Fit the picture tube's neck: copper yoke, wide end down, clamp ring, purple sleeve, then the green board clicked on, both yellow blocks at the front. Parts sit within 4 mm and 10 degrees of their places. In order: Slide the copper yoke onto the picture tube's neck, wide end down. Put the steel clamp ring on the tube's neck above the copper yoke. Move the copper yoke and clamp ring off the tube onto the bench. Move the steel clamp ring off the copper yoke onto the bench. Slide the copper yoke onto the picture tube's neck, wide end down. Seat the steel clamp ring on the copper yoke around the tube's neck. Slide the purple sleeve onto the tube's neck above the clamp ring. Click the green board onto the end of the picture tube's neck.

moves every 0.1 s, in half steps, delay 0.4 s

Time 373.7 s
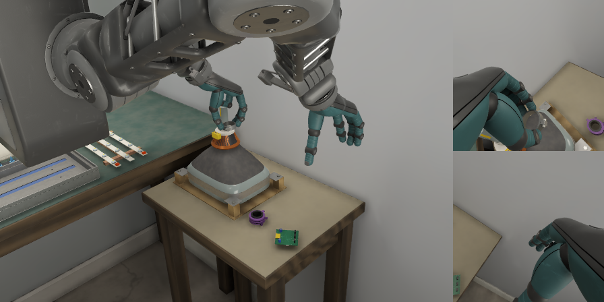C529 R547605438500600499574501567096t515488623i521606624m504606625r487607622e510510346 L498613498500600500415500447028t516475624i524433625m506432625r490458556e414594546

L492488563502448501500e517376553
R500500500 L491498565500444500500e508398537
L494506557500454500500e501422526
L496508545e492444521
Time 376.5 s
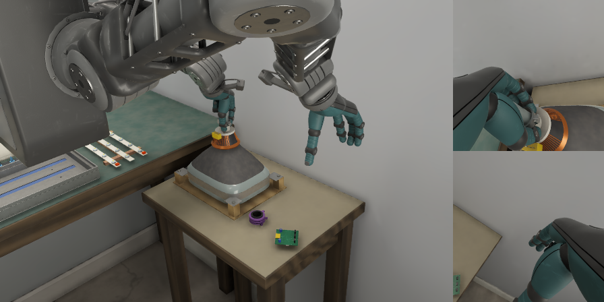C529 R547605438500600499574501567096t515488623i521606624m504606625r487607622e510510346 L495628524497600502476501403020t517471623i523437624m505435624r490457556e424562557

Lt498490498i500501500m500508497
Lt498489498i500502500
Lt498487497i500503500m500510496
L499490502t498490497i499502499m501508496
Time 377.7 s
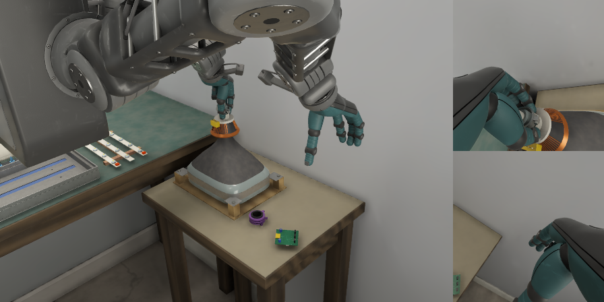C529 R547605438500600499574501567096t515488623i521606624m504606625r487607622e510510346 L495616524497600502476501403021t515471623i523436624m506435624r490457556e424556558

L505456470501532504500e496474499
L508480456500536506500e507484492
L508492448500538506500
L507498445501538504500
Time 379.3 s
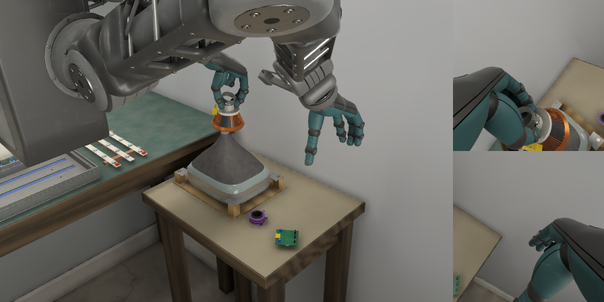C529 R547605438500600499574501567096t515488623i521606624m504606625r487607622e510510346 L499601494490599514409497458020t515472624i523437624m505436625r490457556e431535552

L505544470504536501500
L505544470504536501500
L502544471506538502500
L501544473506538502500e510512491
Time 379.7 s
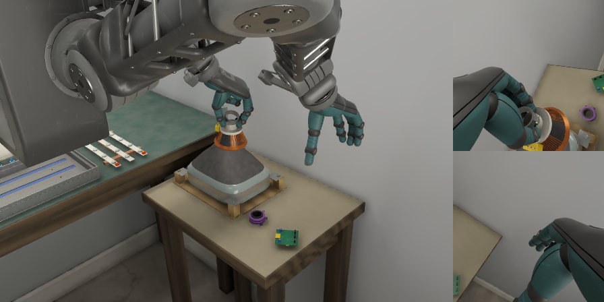C529 R547605438500600499574501567096t515488623i521606624m504606625r487607622e510510346 L500611487492598519401495485020t515472624i523437624m505436625r490457556e433539550

L504544472504538499500e514510486
L504542472504538499500
L502544471504538499500
L502546471504538499500
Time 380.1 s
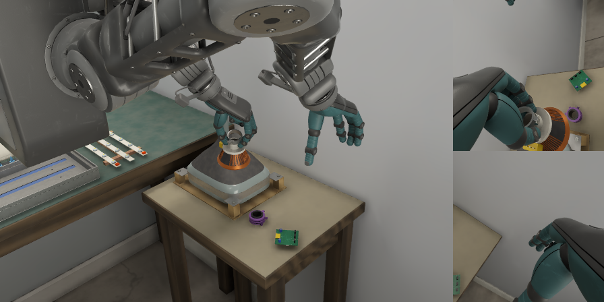C529 R547605438500600499574501567096t515488623i521606624m504606625r487607622e510510346 L501621481496597525401493512020t515472624i523437624m505436625r490457556e435543549

L502544471504538499500
L503542474504536499500e506540489
L503544474505536498500e503544492
L501544473505538498500e503540491
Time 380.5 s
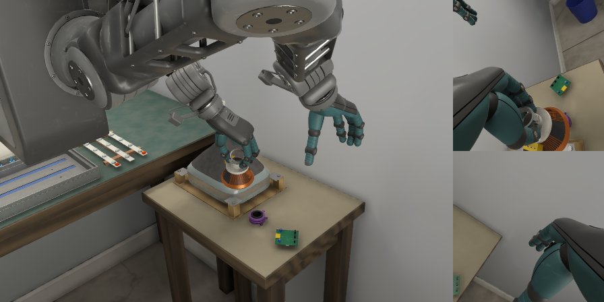C529 R547606438500600499574501567096t515488623i521606624m504606625r487607622e510510346 L502631475504596529408492539020t515472624i523437624m505436625r490457556e438546546

L501544473505538498500e505538487
L503544474505538498500e499544491
L503546475503538497500e495550492
L501548479503538497500e495546492
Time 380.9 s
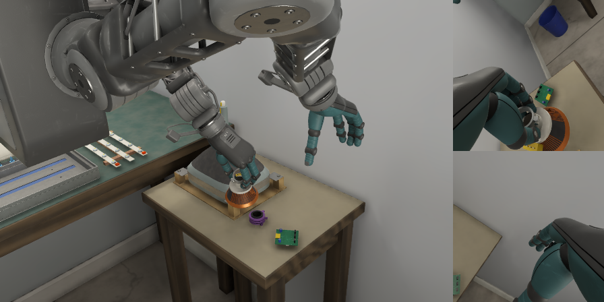C529 R547605438500600499574501567096t515488623i521606624m504606625r487607622e510510346 L503640469513594531422490562020t515472624i523437624m505436625r490457556e439553544

L500550483503538497500e495542490
L499550485504538495500e493542491
L500550489504538495500e491542490
L499552491504534495500e489546490
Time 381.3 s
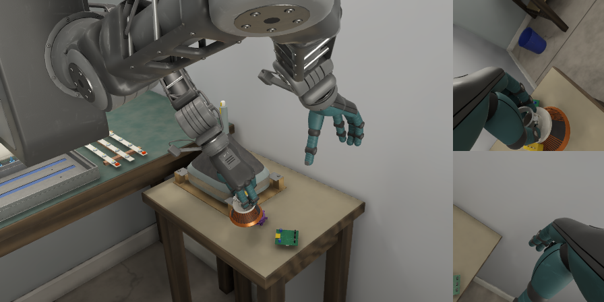C529 R547605438500600499574501567096t515488623i521606624m504606625r487607622e510510346 L504651464522593529443489581020t515472624i523437624m505436625r490457556e440563541

L500556494501526496500t500481494i499505499m500513493e485552488
L495560496501516498500i500503501m500512494e486550486
L487562495t504474493i501500502m500505499e492542482
L486564503e495534483
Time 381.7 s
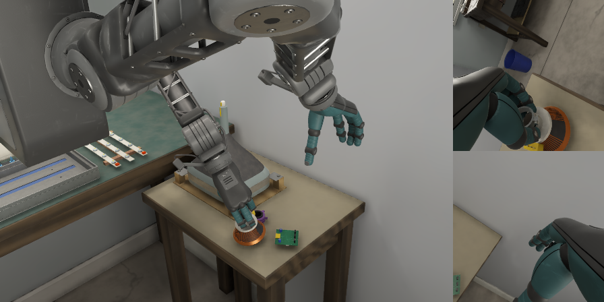C529 R547605438500600499574501567096t515488623i521606624m504606625r487607622e510510346 L504662461533591524467487593020t515472624i523437624m505436625r490457556e438572539

L484562509e497528486
L494500498500500500500e499498502
hold
hold
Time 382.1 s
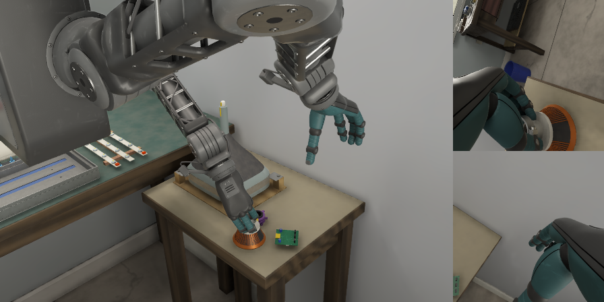C529 R547605438500600499574500567096t515488623i521606624m504606625r487607622e510510346 L507665459538590520476489596022t512485625i521451618m505446621r490457556e436578538

hold
hold
L495510496
L494508498
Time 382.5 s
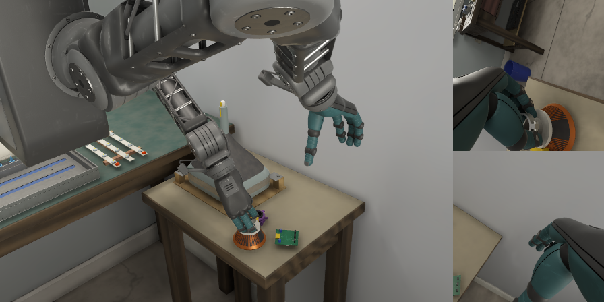C529 R547606438500600499574501567096t515488623i521606624m504606625r487607622e510510346 L506664459538590521475488596020t514480625i522446621m506442623r490457556e436578538

L495506496
L497504497
L496504499
L496504499
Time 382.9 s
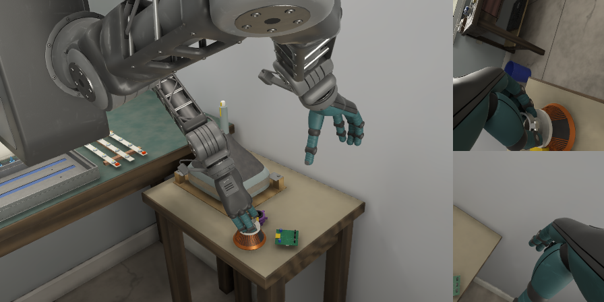C529 R547605438500600499574500567096t515488623i521606624m504606625r487607622e510510346 L506664459539590520476489596020t514479625i522446621m506442623r490457556e436578538

L496502499t502475493i500500501m500507497
L498502499
L497500501t502478494i500501500
L499502502t501489498m500504498
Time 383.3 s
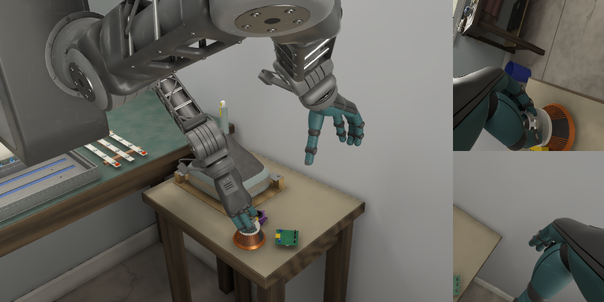C529 R547605438500600499574501567096t515488623i521606624m504606625r487607622e510510346 L506663459539590520476489596020t515477625i522444622m506440624r490457556e436578538

L500502500t500501500i500501500m499500500
L501498498t499503500i500498500m500498500
L499494497t499504499i500496500m500496500
L501492498495498507500t500508499i500486501m500487500r500501503
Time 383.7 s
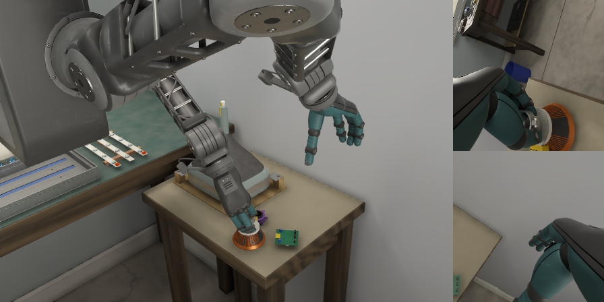C529 R547605438500600499574501567096t515488623i521606624m504606625r487607622e510510346 L506663459538590520476489596020t515476625i523443623m506439625r490457556e436577539

L503492503491496518500t500512499i501481502m500483501r500501505e511482498
L507492505487494525500t500507500i501484502m500486501r500501505e508490496
L505490504486492527500t500502500i501491501r500501505e501500498
L504492501486492527500t500498500i500496501r500501505
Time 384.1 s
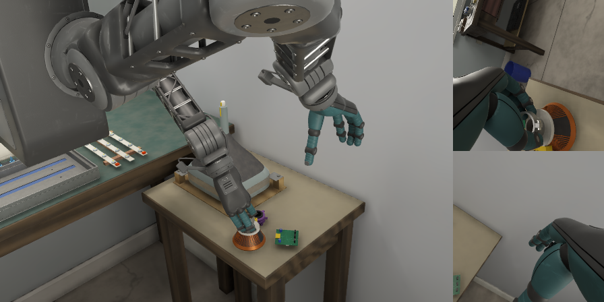C529 R547605438500600499574501567096t515488623i521606624m504606625r487607622e510510346 L505663459538590520476489596028t515481625i523440623m506436624r490457556e436577539

L504492501484492526500r500501504
L506492502484492526500i500499500
L503492503484492526500
L502494501489496519500
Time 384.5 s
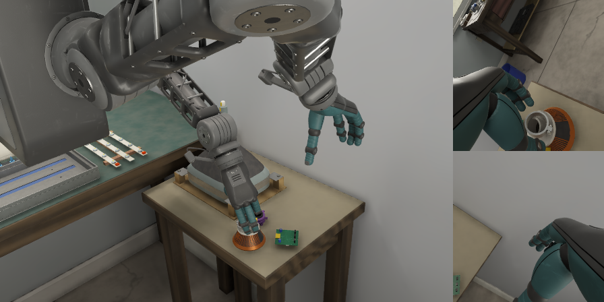C529 R547605438500600499574501567096t515488623i521606624m504606625r487607622e510510346 L506661460523596513473493596053t515489624i524422625m506420625r490458562e437575538

L500498500495498509500
hold
L500500500
Lt500498500i500501500m500501500
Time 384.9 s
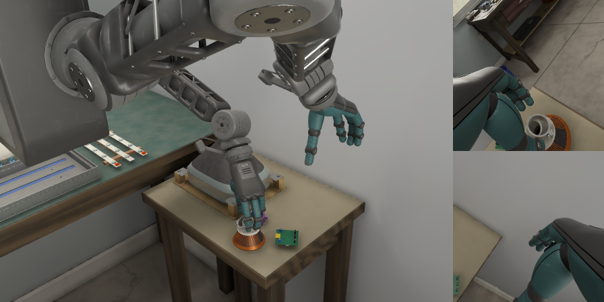C529 R547605438500600499574501567096t515488623i521606624m504606625r487607622e510510346 L506659460503600503469499595053t515488624i524420625m506420625r490459565e437578537

L500500500501502496500t500496500i500502500m500502500
L496500499503504492500t501489499i500505500m500506499r500500498
L494502500505506485500t500495500i500503500m500503500r500501500
L491502501509508476500t500502500i500499500m500499500r500500501e498478518
L489502502512510468500
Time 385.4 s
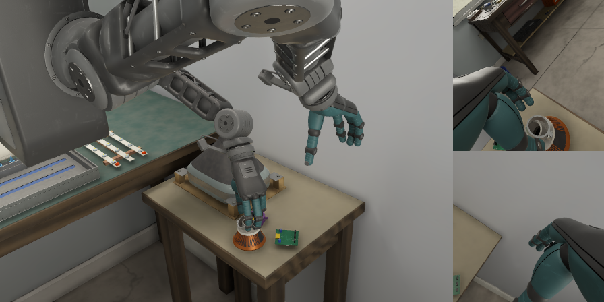C529 R547605438500600499574501567096t515488623i521606624m504606625r487607622e510510346 L506659460499600500468500595052t515487624i524420625m506420625r490459565e436579536

L485502501513512464500
L484504498514514462500
L485504499514514462500
L485504499513514464500
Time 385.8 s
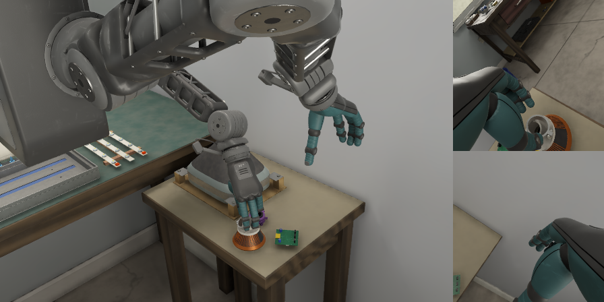C529 R547605438500600499574501567096t515488623i521606624m504606625r487607622e510510346 L505659460511599504472499596043t515481624i524423625m506424625r490460565e436577539

L489502500512512466500
L492502499510510474500
L496502501507506481500
L499500502504504489500
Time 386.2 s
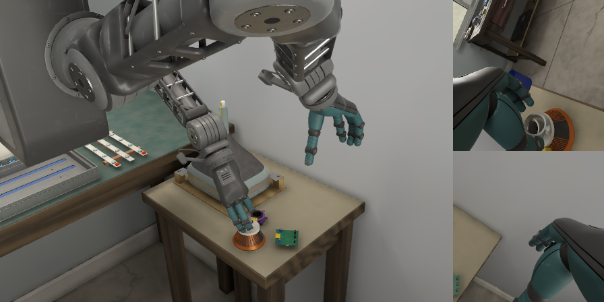C529 R547605438500600499574501567096t515488623i521606624m504606625r487607622e510510346 L503660460537592512480496598048t515485624i524421625m506422625r490459566e433576543

hold
hold
Lt500499500i500501500m500501500
L502504501t500495500i500505500m500505500
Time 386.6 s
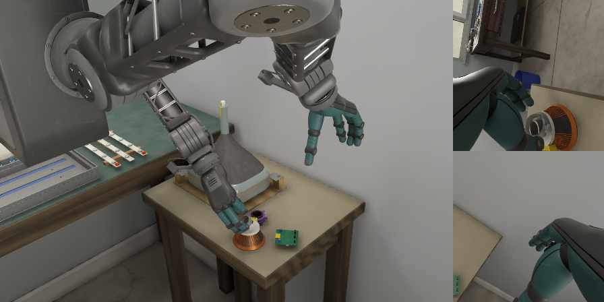C529 R547605438500600499574501567096t515488623i521606624m504606625r487607622e510510346 L502660460555582515486492599048t515485624i524421625m506422625r490459566e426583545

L504506501
L506508502t500496500i500505500m500505500
L508510503t500496500i500505500m500505500
L506508500i500505500m500505500
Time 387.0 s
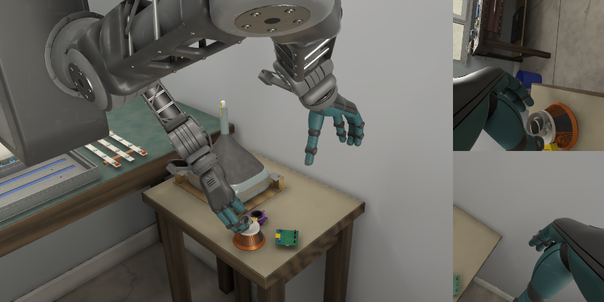C529 R547605438500600499574501567096t515488623i521606624m504606625r487607622e510510346 L502660460557581515487491599047t515484624i524422625m506422625r490459566e425584545

L504506499t500496500i500505500m500505500
Lt500496500i500505500m500505500
Lt500501500i500505500m501500500
Lt500496499i500502499m500502499
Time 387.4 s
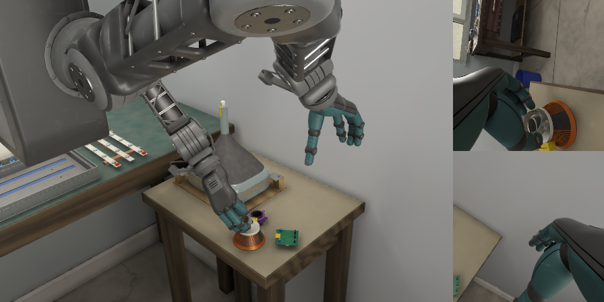C529 R547605438500600499574501567096t515488623i521606624m504606625r487607622e510510346 L503662461557581515487491599035t515479624i524429625m506429625r490459566e426584545

Lt501487497i499504498m500506497r500500498
Lt501483496i499505498m500507497r500500497
L500498500t501485497m500507498r500500497
L500494500t501485497i499507499r500500497
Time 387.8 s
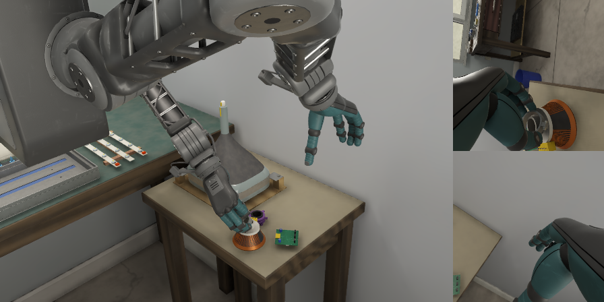C529 R547605438500600499574501567096t515488623i521606624m504606625r487607622e510510346 L504662460557581515487491599031t515479625i524433626m506432626r490459566e426584544

L498484499m500508498r500500497
L496474501499498502500r500500497
L492470504499482508500t501485496i499508498r500500497
L488474504495466515500t501484496m499509497r500499497
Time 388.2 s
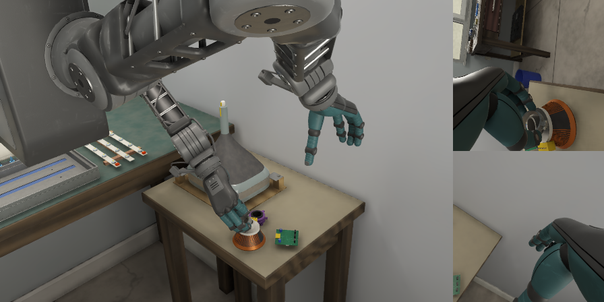C529 R547605438500600499574501567096t515488623i521606624m504606625r487607622e510510346 L504662461557581515487491599028t515476624i524433625m506432625r490459563e426584544

L482484508491458518500
L482492515492458516500t502483496r500499498
L480498518492458516500i499508498
L480502518490456516500r500499498
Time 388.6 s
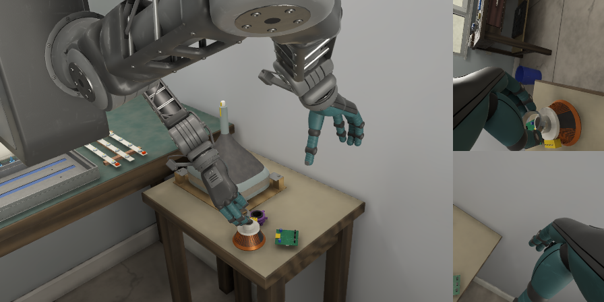C529 R547605438500600499574501567096t515488623i521606624m504606625r487607622e510510346 L502657461552583519479491597028t515476624i524433625m507432625r490459559e426583545

L480504518488456515500t501482495i498509497
L480504518486458514500
L480506518487458512500t501481495m500509497e471524498
L480508518486458510500
